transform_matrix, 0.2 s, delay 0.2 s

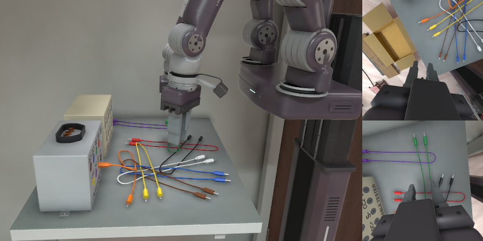R 371 -232 140, 0 -32 -95, -100 1 0, 41. L 393 282 224, 5 -4 -100, -60 -80 0, 25. Base. Camera 465 989 524, -10 -93 -34, -99 10 4
right matrix: -0.013 -1.000 -0.004 0.371 -0.947 0.013 -0.321 -0.232 0.321 -0.001 -0.947 0.140; gripper: 0.041
left matrix: 0.797 -0.601 0.053 0.393 -0.600 -0.799 -0.038 0.282 0.065 -0.002 -0.998 0.224; gripper: 0.025
base: 0.000 0.000 0.000

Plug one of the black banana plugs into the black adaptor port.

right matrix: -0.391 -0.908 -0.152 0.318 -0.846 0.419 -0.328 -0.212 0.362 0.000 -0.932 0.084
left matrix: 0.700 -0.713 0.041 0.372 -0.711 -0.702 -0.041 0.307 0.058 -0.001 -0.998 0.237
